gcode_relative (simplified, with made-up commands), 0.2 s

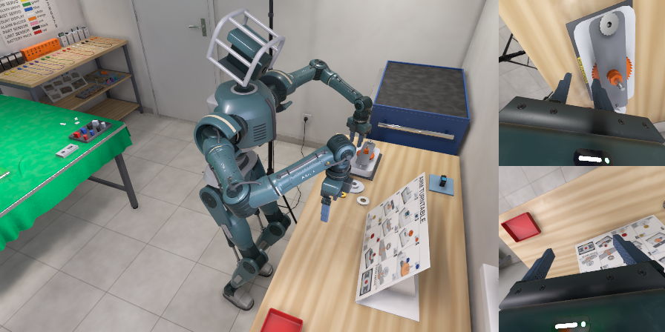R 487 -252 312, 0 0 -100, 0 100 0, 110. L 383 430 103, -1 0 -100, 89 -46 -1, 39. Base. Camera 669 -993 1037, -42 67 -61, 86 51 -3

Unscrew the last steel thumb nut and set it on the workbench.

T2 G91 G1 X22.2 Y30.0 Z6.0 A-0.3 B0.1 C-21.4 S38.6
